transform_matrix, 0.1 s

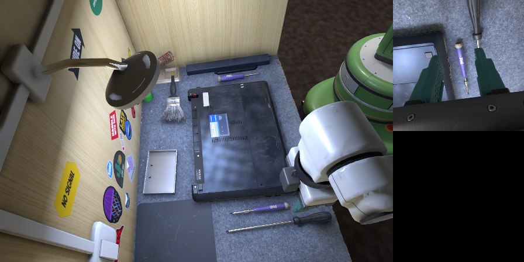R 870 -40 838, 0 0 -100, 68 74 0, 43. Camera 1089 -46 1353, -34 -42 -84, -65 75 -11
matrix: -0.737 0.676 0.001 0.870 0.676 0.737 -0.001 -0.040 -0.001 0.000 -1.000 0.838; gripper: 0.043

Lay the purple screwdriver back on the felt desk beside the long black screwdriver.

matrix: -0.736 0.677 -0.005 0.854 0.677 0.736 -0.001 -0.025 0.003 -0.004 -1.000 0.872; gripper: 0.069
